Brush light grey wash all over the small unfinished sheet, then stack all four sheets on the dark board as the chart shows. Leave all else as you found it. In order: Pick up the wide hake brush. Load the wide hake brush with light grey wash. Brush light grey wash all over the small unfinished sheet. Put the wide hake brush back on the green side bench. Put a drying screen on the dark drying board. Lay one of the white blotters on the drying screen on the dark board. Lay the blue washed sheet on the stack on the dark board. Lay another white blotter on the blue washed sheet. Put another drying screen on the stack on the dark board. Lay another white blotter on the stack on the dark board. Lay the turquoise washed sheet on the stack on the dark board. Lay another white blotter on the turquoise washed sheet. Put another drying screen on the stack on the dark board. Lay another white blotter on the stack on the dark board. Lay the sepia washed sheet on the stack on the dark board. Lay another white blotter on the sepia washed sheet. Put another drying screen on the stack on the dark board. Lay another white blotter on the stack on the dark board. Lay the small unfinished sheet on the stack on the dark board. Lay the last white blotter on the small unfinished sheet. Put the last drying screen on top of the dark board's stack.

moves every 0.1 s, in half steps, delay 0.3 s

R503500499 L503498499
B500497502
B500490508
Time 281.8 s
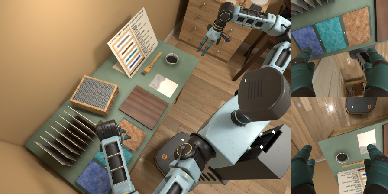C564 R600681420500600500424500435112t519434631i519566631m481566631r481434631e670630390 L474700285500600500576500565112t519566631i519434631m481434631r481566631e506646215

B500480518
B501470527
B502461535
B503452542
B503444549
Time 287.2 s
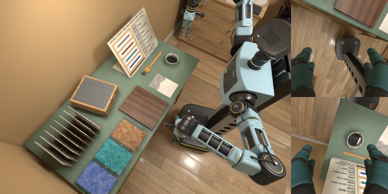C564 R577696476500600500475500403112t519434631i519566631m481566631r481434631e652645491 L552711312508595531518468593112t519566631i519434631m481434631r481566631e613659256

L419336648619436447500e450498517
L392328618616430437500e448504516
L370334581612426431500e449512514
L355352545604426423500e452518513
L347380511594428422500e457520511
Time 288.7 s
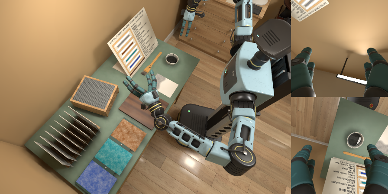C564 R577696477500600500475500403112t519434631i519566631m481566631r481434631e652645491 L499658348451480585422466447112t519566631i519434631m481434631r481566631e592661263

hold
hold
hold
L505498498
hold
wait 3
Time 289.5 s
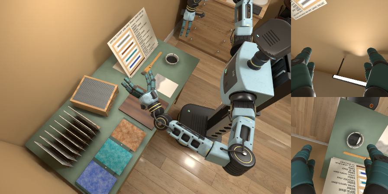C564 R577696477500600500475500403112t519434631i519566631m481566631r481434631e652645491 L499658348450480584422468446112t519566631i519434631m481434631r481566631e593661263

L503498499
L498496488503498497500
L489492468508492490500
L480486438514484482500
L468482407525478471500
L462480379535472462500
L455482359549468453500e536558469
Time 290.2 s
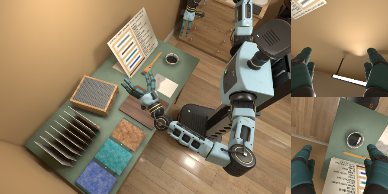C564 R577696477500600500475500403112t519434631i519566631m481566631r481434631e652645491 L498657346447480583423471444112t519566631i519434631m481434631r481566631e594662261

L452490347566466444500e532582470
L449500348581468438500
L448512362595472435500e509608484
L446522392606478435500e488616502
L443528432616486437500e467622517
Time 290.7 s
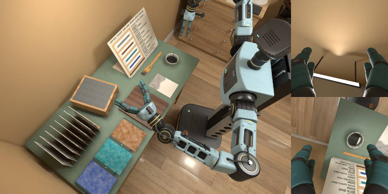C564 R577696476500600500475500403112t519434631i519566631m481566631r481434631e652644492 L489654321427477565432510427112t519566631i519434631m481434631r481566631e601673256

L431544474625492432500e439616538
L409582523635494421500e411618565
L392622586639498407500e386608594
L397640655631502400500e372588621
L417626712615504402500e369558637
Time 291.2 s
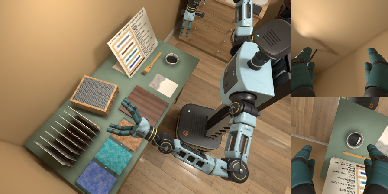C564 R577696476500600500475500403112t519434631i519566631m481566631r481434631e652645491 L477659303410477538461580455112t519566631i519434631m481434631r481566631e595693259

L449594743592506412500e378526641
L482558743569504424500e396500635
R506498502 L506530720551504439500e415482619
L518512680535502451500e436474599
L520504631522502466500e455474575
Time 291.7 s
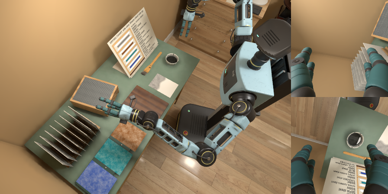C564 R577696477500600500475500403112t519434631i519566631m481566631r481434631e652645491 L459683333406509532519594529112t519566631i519434631m481434631r481566631e572705282

L515500581513500479500e475482546
hold
hold
hold
hold
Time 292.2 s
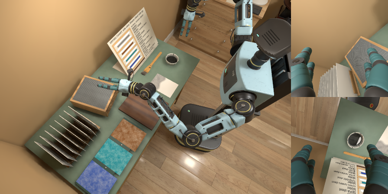C564 R577696477500600500475500403112t519434631i519566631m481566631r481434631e653645492 L461686362411527536543578547112t519566631i519434631m481434631r481566631e564701296

hold
R499500502501500503500
R488498523506502513500 L503498499
R466494564513504531500e523510507
R439482618526504558500e543520511
R418464672542502582500e562532517
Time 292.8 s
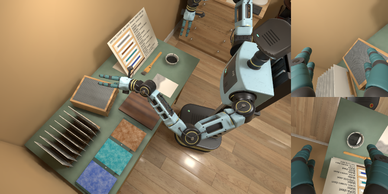C564 R577696478499600500475500403112t519434631i519566631m481566631r481434631e653645492 L462687363411528537544577547112t519566631i519434631m481434631r481566631e563701296

R408442711561496600500e575552522
R409418724575486608500e574570525
R417398706588474607500e568582525
R428392663595466596500e550590525
R438396606596460582500e534590522
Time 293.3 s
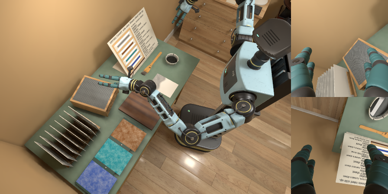C564 R561689509452584525472512405112t519434631i519566631m481566631r481434631e664652495 L462686363411528537544577547112t519566631i519434631m481434631r481566631e563701296

R447412552586460565500e519578518
R458432513571466548500e507562514
R472456495550476531500e498544510
hold
R494488493
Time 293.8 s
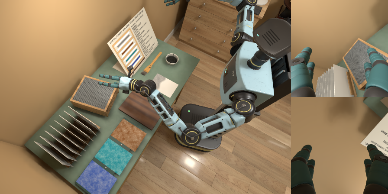C564 R548670532413529540478550416112t519434631i519566631m481566631r481434631e671666499 L462686364411528537544577547112t519566631i519434631m481434631r481566631e563701296

hold
R501496496501498503500
hold
hold
R503498497502500501500
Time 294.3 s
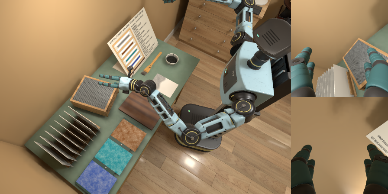C564 R545667531409518537479558422112t519434631i519566631m481566631r481434631e671670499 L462686363411528537544577547112t519566631i519434631m481434631r481566631e563701296

R498492495507496503500
R489482485522488511500e493524506
R474468464543474522500e485540509
R458456427569456532500e480556513
R445454374592438539500
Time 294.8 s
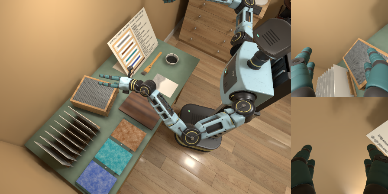C564 R545666530408515536480560423112t519434631i519566631m481566631r481434631e671670500 L462686363411528537544577547112t519566631i519434631m481434631r481566631e563701296

R441462310613422541500
R445484251627408543500e429566510 Le500500500
R462514211637400540500e416552509
R484544202637396536500e410534505
R507568227626402529500e411518501
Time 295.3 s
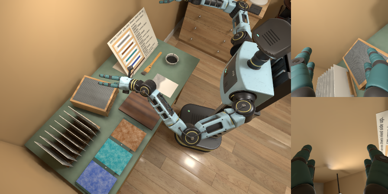C564 R535658506402482497485591461112t519434631i519566631m481566631r481434631e665681502 L462686364411528537544577547112t519566631i519434631m481434631r481566631e563701296

R522578280606418521500e427506499
R525568348576440514500
R520546413546464508500
R513524458525480503500
hold
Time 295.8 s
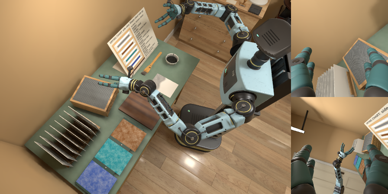C564 R534668458426494433471593524112t519434631i519566631m481566631r481434631e651685502 L462687363411528537544577547112t519566631i519434631m481434631r481566631e563701296

hold
hold
hold
hold
hold
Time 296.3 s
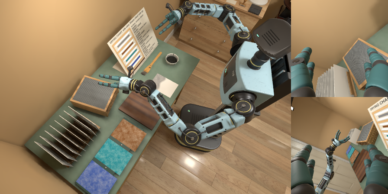C564 R536672452432500427467589531112t519434631i519566631m481566631r481434631e648685502 L462686363411528537544577547112t519566631i519434631m481434631r481566631e563701296

R504498500
R505498498
hold
R503498497
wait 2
R499516497513492499500t500509500i500491500m500491500r500509500
R494536498527484496500t500512500i500488500m500488500r500512500
R491552496541476495500t500511500i500489500m500489500r500511500
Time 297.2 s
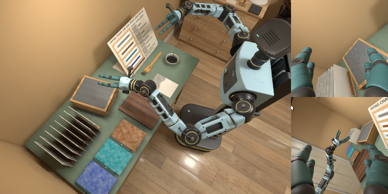C564 R536672452432500427467589531112t519434631i519566631m481566631r481434631e649685502 L462686363411528537544577547112t519566631i519434631m481434631r481566631e563701296

R488560497545474495500t500511499i500489499m500490499r500511499
R486562497548472493500t500511500i500489500m500489500r500511500
R489562496548472493500t500511500i500489500m500489500r500511500
R489562496550472494500t500512500i500488500m500488500r500512500
R489560496550472494500t500512500i500489500m500489500r500511500
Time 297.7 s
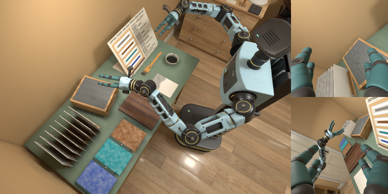C564 R534681452443519420464581545081t519452631i519549631m481550631r481451631e641685501 L462686363411528537544577547112t519566631i519434631m481434631r481566631e563701296

R489560496550472494500t500512500i500489500m500489500r500511500
R488562493550472494500t500512500i500488500m500488500r500512500
R488562493550472494500t500512500i500488500m500488500r500512500
R488562493550472494500t500512500i500488500m500488500r500512500e440480473
R490560494550472494500t500511500i500487500m500487500r500513500e439478469
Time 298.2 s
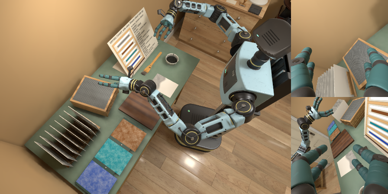C564 R532693451459546421456566561046t519471631i519533631m481533631r481467631e630684498 L462686363411528537544577547112t519566631i519434631m481434631r481566631e563701296

R490560494550472494500t500506500i500489500m500488500r500511500e440480467
R490562494550472494500t500504500i500494500m500494500r500506500e445482465
R489562491549472496500t500503499i500497499m500497499r500504499
R489562491549472496500t500501500i500498500m500498500
R490562492550472494500i500498500
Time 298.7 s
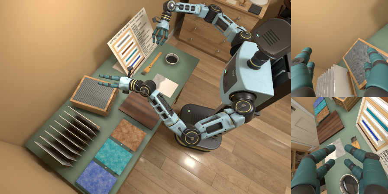C564 R530706450475571434446547570015t519485631i519516632m481516632r481484632e619681492 L462686363411528537544577547112t519566631i519434631m481434631r481566631e563701296

R490562492550472494500m500499500r500501500
R490562492550472494500
R490562492549472496500
R489562491549472496500
R490562492549472496500
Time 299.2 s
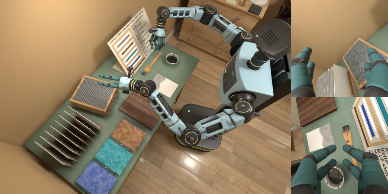C564 R528719449489589456433526570012t519486631i519514631m481514631r481486631e610678485 L462686363411528537544577547112t519566631i519434631m481434631r481566631e563701296

R490562492549472496500
R490564492549472496500
R490560492547472495500
R494544493534480496500
hold
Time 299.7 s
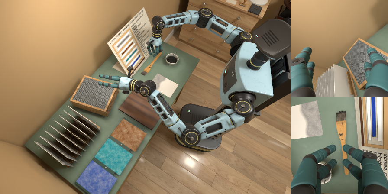C564 R526732449498599485422508562012t519486631i519514631m481514631r481486631e601678477 L462686363411528537544577547112t519566631i519434631m481434631r481566631e563701296

hold
R502502501504498501500
hold
hold
R503530499
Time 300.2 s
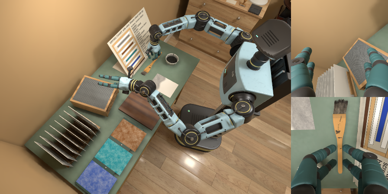C564 R525737448500600500417500555012t519486631i519514631m481514631r481486631e598678472 L462686363411528537544577547112t519566631i519434631m481434631r481566631e563701296

R504558501
R504584501500498500500
R503590503
R504584501
R506570507
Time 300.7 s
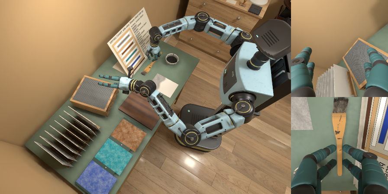C564 R524744448500600500416500555012t519486631i519514631m481514631r481486631e598681471 L462686363411528537544577547112t519566631i519434631m481434631r481566631e563701296

R521548528
R538526554
R553510577
R560508591
R562508596501500498500e556494564
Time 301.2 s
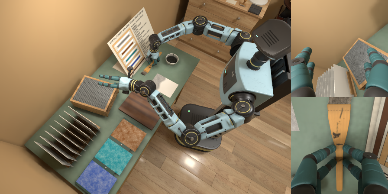C564 R526756451499600500416500554013t519486631i519515631m481515631r481485631e599686473 L462686363411528537544577547112t519566631i519434631m481434631r481566631e563701296

R562508596i500499499m500499500e559492558
R564508597e562492555
R564508597
R566508598i500498500m500498500
R564508597
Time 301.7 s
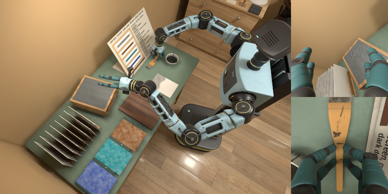C564 R537756468499600500416499554013t519486631i519515631m481515631r481485631e610685486 L462686363411528537544577547112t519566631i519434631m481434631r481566631e563701296

R564508597
R564508597i500497499m500498499
R564508597
R562508592
R550508570r500501500
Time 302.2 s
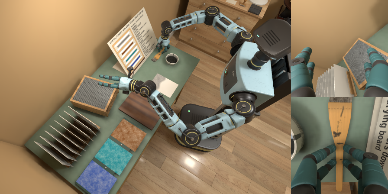C564 R548756485499600500416499554013t519486631i519515631m481515631r481485631e623684494 L462686363411528537544577547112t519566631i519434631m481434631r481566631e563701296

R532508543t499500500
hold
hold
Rr500502501
Ri500497500
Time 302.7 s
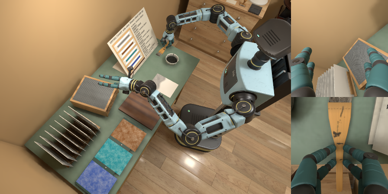C564 R556756497499600500416500554013t518486631i519515631m481515631r481485631e631684498 L462686363411528537544577547112t519566631i519434631m481434631r481566631e563701296

Rt500493500i500504500m500504500r500495501
Rt500489499i500507499m500508500r500490500
R503510503t500489499i500509499m500509500r500489500
Rt500491500i500509500r500488501
Ri500507500m500507500r500489501
R504508500t500496501i500502501m500503501r500494501
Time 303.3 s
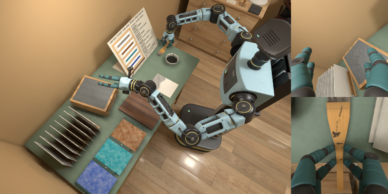C564 R556756497500600500416500554023t518479630i519518630m481518630r481484630e631684498 L462686363411528537544577547112t519566631i519434631m481434631r481566631e563701296

R504510500t500504500i500492499m500493499r500505499 L502500501
Rt500511498i500482495m500482495r500516495
Rt500518495i500472489m500473489r500527489
Ri500479491m500480491r500520491
Rt500493503i500515505m500513504r500488504
